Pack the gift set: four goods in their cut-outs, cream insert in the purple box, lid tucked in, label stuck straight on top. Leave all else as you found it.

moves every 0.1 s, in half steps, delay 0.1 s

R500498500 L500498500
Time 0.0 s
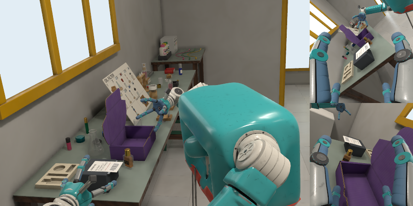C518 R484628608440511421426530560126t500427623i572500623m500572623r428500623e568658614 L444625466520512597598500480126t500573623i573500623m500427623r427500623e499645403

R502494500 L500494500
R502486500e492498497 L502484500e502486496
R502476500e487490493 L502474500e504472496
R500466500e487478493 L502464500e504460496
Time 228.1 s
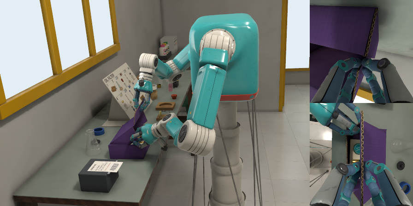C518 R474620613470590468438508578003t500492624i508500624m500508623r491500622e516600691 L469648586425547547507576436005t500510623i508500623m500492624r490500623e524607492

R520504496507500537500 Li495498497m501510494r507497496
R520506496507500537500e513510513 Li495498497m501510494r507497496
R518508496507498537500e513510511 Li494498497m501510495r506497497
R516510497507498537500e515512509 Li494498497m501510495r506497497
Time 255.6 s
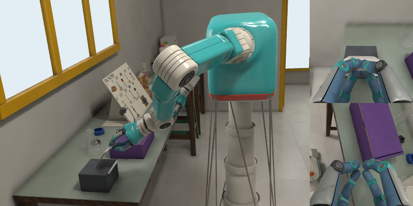C518 R501639638438569462454507588012t500487623i512500623m500512622r488500623e557599726 L455627535415550518480439577000t500506623i507500623m500493621r492500621e511548477

R444460519491512495500i501500500e480482504 L539476555r507501496
R439460514489512495500e470476501 L545490576500498496500r507501496
R436464506489512495500e463478495 L543500599499498494500r507501496
R434466500487510493500 L541500615499498494500r507501496
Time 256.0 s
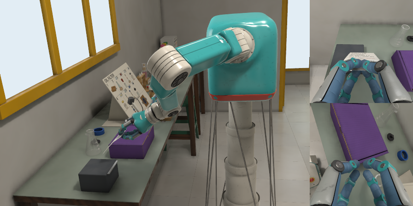C518 R489631641438568462462516591014t500487623i514500623m500514623r487500623e553595727 L463623549417553517478439576000t500506623i507500623m500493621r492500621e507548481

R431470494485508489500 L535504621497498492500r507501496
R433476490485508487500 L527506624497498492500r507501496e434552618
R432486486482506484500 L517512625r507501496e445548627
R432498484482506482500 L509514626500498496500r507501496e461546626
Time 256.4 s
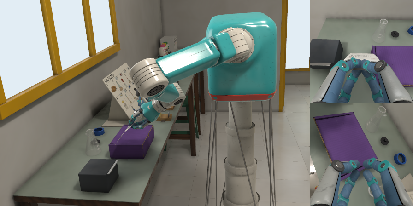C518 R474625640441569458470529591014t500487623i514500623m500514623r486500623e545590724 L469624575419557516474442577000t500506623i507500623m500493621r492500621e492560502

R434512486482504480500 L501512624r507501496
R441522491484504481500 L493504621500500498500r507501496
R454528498487502485500 L488496610r507501496
R466528501491502487500 L486490592r507501496
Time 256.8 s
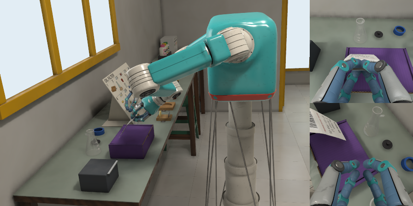C518 R460629637450571451478544587014t500487623i514500623m500514623r486500623e536587718 L469627602420558515472443577000t500506623i507500623m500493621r492500621e486568529

R476522502493500493500 L490490565r507501496
R488512501498500496500 L492490541r507501496
R496506502 Lr507501496
R500500500500500500500 L500496504r507501496
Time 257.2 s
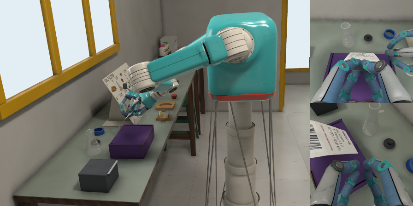C518 R455633638454572448481549585014t500487623i514500623m500514623r486500623e533587714 L466625614420558515472443577000t500506623i507500623m500493621r492500621e486569542

R502498500 Lr507501496
Re498494504 Lr507501496
Lr507501496
Lr507501497
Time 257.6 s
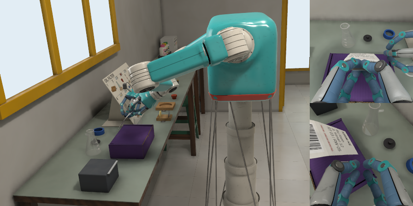C518 R455634638454572448480549585014t500487623i514500623m500514623r486500623e533587714 L466626615420558515472443577000t500506623i507500623m500493621r492500621e486569543

Lr507501497
Lr507501496
R504496500 Lr507501496
L504496498r507501496
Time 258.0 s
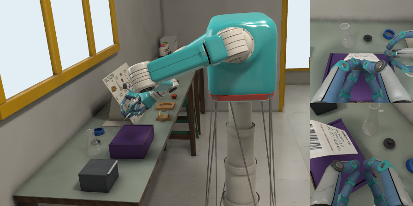C518 R455634638454572448480549585014t500487623i514500623m500514623r486500623e533587714 L466626615420558515472443577000t500506623i507500623m500493621r492500622e486569542

Lr507501496
Lr507501496
L502498500r507501496
Lr507501496
R502496498 L502500500r507501496
L502502496r507501496
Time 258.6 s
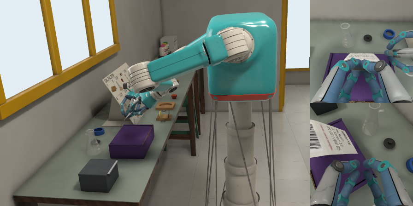C518 R455634638454572448481549585014t500487623i514500623m500514623r486500623e533587715 L466625614420558515472443577000t500506623i507500623m500493621r492500621e486569542

L499508494r507501496
L497514494r507501496
R502498500 L498518496r507501496
L498520498r507501496
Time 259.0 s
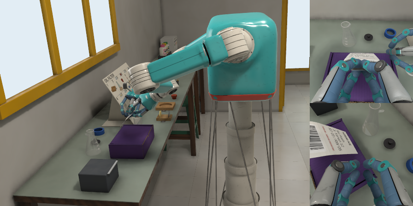C518 R455633638454572448481549585014t500487623i514500623m500514623r486500623e533587715 L466628613420558515472443577000t500506623i507500623m500493621r492500621e486570542

L502520500r507501496
L508518499r507501496
L514514499r507501496
R502498498 L516512497r507501497
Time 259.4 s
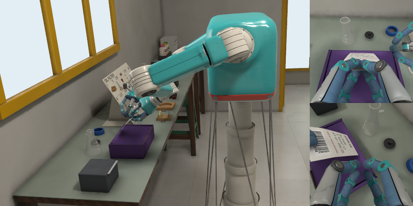C518 R455634638454572448480549585014t500487623i514500623m500514623r486500623e533587715 L466632613420558515472443577000t500506623i507500623m500493621r492500621e487573542

R499502490 L514514497r507501497
R496506478 L514514497r507501496
R493512468 L514514497r507501496
R492516461 L514514497r507501496
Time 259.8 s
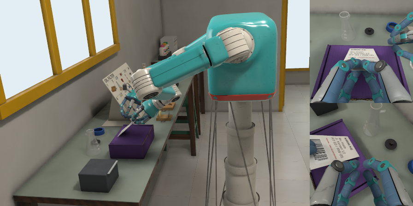C518 R455635635454572448481549585014t500487623i514500623m500514623r486500623e532588713 L469636613420558515472443577000t500506623i507500623m500493621r492500622e488575542

R492518459 L512514499r507501496
R492518457 L512514499r507501496
R490520455 L512516499r507501496
R490520457 L510516497r507501496
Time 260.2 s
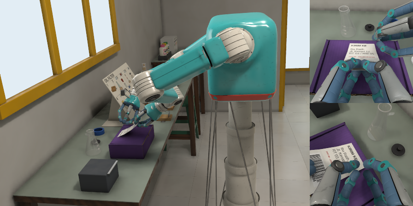C518 R453639627454572448481549585014t500487623i514500623m500514623r486500623e529591704 L471640612420558515472443577000t500506623i507500623m500493621r492500621e489578543

R493518463 L508516497r507501496
R496516474 L508516499r507501496
R499518486e494500482 L508516499r507501496
R501518494e497500490 L506514499r507501496
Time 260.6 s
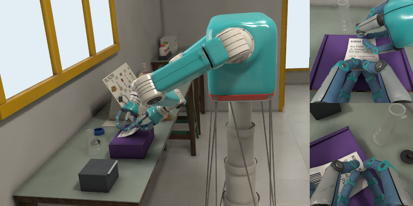C518 R451644619454572448480549585014t500487623i514500623m500514623r486500623e527593696 L473644612420558515472443577000t500506623i507500623m500493621r492500621e490581543

R502514498500498500500e501504494 L504510500r507501496
R502512500 Lr507501496
R502510500 Lr507501497
R502510502m500504502r497500502 Lr507501497
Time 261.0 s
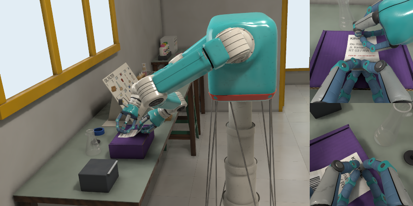C518 R450646618454572447480549585011t500487623i514500623m500511622r488500622e527593694 L474646612420558515473443577000t500506623i507500623m500493621r492500621e491582544

Lr507501496
Rm500506503r495500503 Lr507501496
Rm500507503 Lr507501496
R502508502r494500503 Lm500507496r507501496
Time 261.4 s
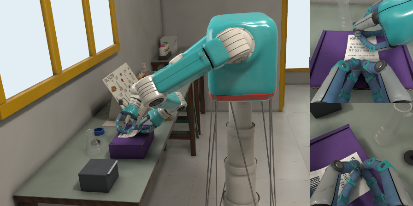C518 R450646618454572447479549585010t500487623i514500623m500510621r489500622e527593694 L474646612420558515473443577000t500506623i507500623m500493621r492500622e491582544

Rm500508504r493500503 Lr506501496
R502506502m500509504 Lt500496498i494500497m500504498r503501498
Rm500510504r492500504 Lt500501500i499500500m500501500r500500501
Rr491500504 Lt500502500i501500500m500498500r499500500
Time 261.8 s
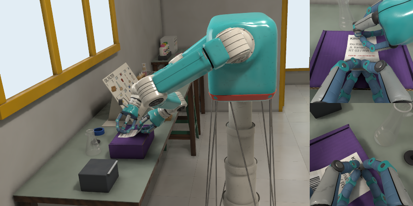C518 R450646618454572447479549585010t500487623i514500623m500510622r489500622e527593694 L474646612420558515473443577001t500507623i507500623m500492622r492500621e491582544

Rm500511505 Lt500503500i503500500m500497500r498500500
Rm500511505r490500504 Lt500503500i504500500m500496500r496500500
Rm500512505 Lt500503500i503500499m500496500
R502508502m500512505r490500504 Lm500495501r497500500
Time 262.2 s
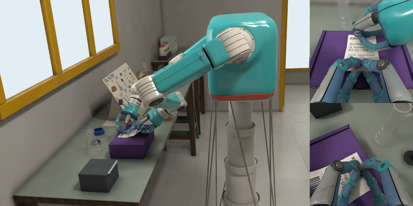C518 R450646618454572447479549585011t500487623i514500623m500511622r488500623e527593694 L474646612420558515473442577006t500510623i511500623m500491621r489500622e491582544

Rm500513505r490500504 Li501500500r500500499
Rr489500504 L502498498m500495501r502500499
Rm500513505 L508498495r502500500
Rm500514504 L514500495
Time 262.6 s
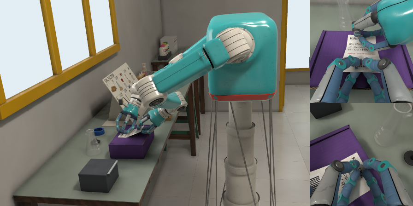C518 R450646618454572447479549585012t500487623i514500623m500512623r488500623e527593694 L474646612420558515473442577010t500512623i512500623m500489621r488500621e491582544

Rr489500503 L518500494m500497501
Rm500514504 L522498496500500498500r504500498
Rm500514504 L530496495m500501500r505500497
L536496495m500502500r506500497
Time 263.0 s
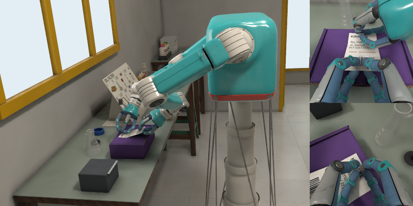C518 R451646617455572447479550584014t500487623i514500623m500514623r485500623e527593694 L476646611420558514472443577013t500512623i512500623m500485622r486500624e492583544

Rm500512504 L538498497m500504500r506500497
Rr492500503 L536498497r505500497
L532498495t500501500i501500500r500500499
R501506506r493500503 L523484490t500509500i509500500m500493500r489500501
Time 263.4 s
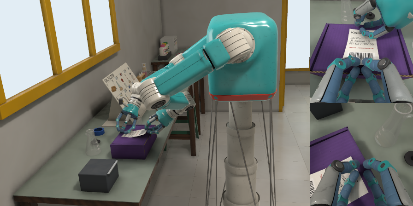C518 R451646617454571447479550584015t500486623i514500623m500515623r485500623e527593694 L484646610420559515472443577010t500512623i512500623m500488622r491500621e493585544

R501492506m500511504 L512456483t500517500i516500500m500484501r481500502
R501480506r494500503 L505434467i515500500m500484501r483500502
R500472504 L507424449
R516474497m500499500r505500499 L510420439
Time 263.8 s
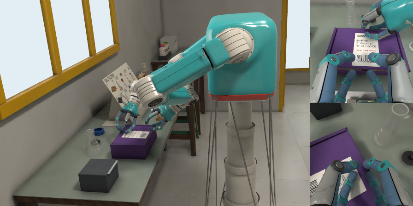C518 R450643618455572448480549585024t500486623i514500623m500523627r479500626e526592695 L486636604421559515472443577039t500527623i526500623m500475623r475500623e491582541

R547486490m500491497r507500497 L510422435
R551502489m500490497r507500497 L509432445r499500500
R530518495m500492497e512514505 L509450461r499500500
R508528499 L504470478
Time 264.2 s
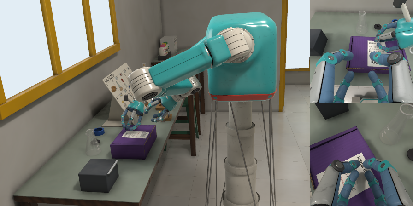C518 R458642616454572448480549585017t500486623i514500623m500517625r485500624e529594698 L488621592421559515472443577044t500529623i529500623m500472623r472500623e487572530

R500528500 L501488490
R502520500
hold
R502500500m500503501r498500501
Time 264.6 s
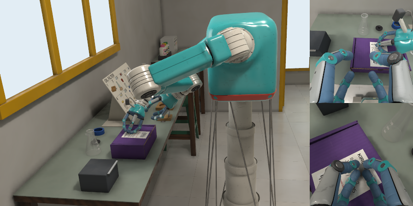C518 R458646616454572447480549585011t500487623i514500623m500511622r489500622e530596698 L488619590421559515472443577044t500529623i529500623m500472623r471500623e486569527

R502486500m500504502
R500474500m500505502r496500502
R500466500m500502501r498500501
R518474496r499500500
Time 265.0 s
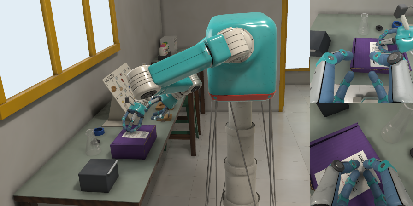C518 R458643616455572448480549585015t500487623i514500623m500514623r486500623e530595698 L488619590421559515472443577044t500529623i529500623m500472623r471500623e486569527

R547486492m500499500r501500500e516510519
R551504491
R530518495
R508526497
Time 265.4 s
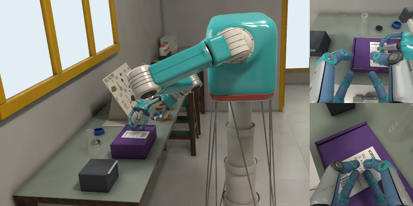C518 R466642615455572448480549585014t500487623i514500623m500514623r486500624e533597701 L488619590421559515472443577044t500529623i529500623m500472623r471500623e486570527

R500528498
R502518500
R502508500
R502500502r498500500
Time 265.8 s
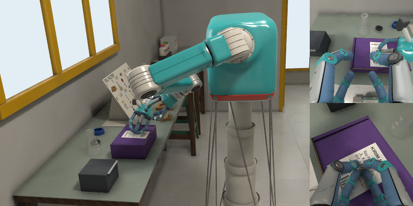C518 R466647615454572447480549585011t500487623i514500623m500511622r488500623e534599700 L488619590421559515472443577044t500529623i529500623m500472623r471500623e486569527

R502486500m500504501 L500498500
R500472500r497500501
R500466500
R518474496m500500501e499494510
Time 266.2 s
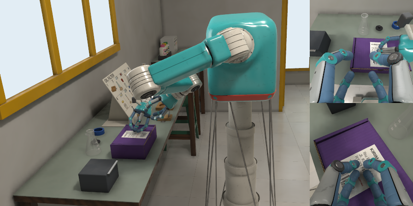C518 R466643615455572448480549585014t500487623i514500623m500514623r486500623e534599700 L488619590421559515472443577044t500529623i529500623m500472623r471500623e486569527

R545486490m500499500e519514510
R551504489m500499500e536534501
R530518495e532534493
R508526499
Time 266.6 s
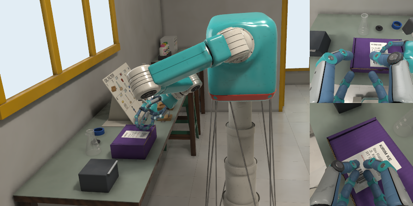C518 R474643613455572448480549585014t500487623i514500623m500514623r486500623e537601702 L488619590421559515472443577044t500529623i529500623m500472623r471500623e486569527

R500528500
R502520500
R504508500
R502498500
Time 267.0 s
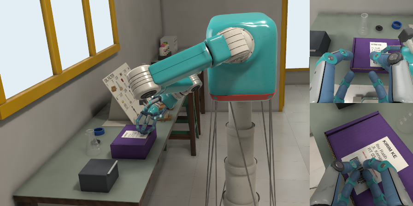C518 R474647613454572447480549585012t500487623i514500623m500512622r488500623e540604700 L488619590421559515472443577044t500529623i529500623m500472623r471500623e486569527

R500484500m500503501r498500501
R500462504t500492500i508500500m500512501r489500501
R505442508t500485500i515500500m500517500r484500500
R514432521m500514500e493476533
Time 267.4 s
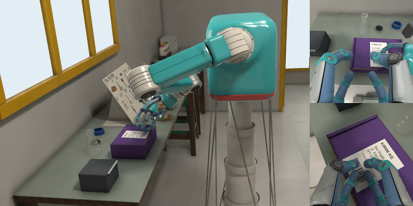C518 R474642614454572448480549585022t500482623i517500623m500518623r482500623e539604701 L488619590421559515472443577044t500529623i529500623m500472623r471500623e486569527

R524424540r492500500e501470552
R529420554e510468561
R531420557m500501500r499500500e512466561
R529428550e511466553
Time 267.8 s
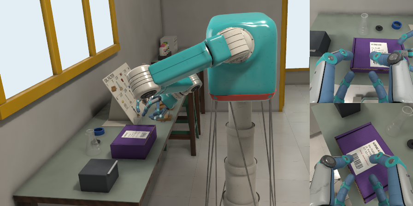C518 R479626623454572448480549585044t500472623i528500623m500529623r472500623e540598711 L488619590421559515472443577044t500529623i529500623m500472623r471500623e486569527

R524440540e508470541
R516460527
R507482511
hold
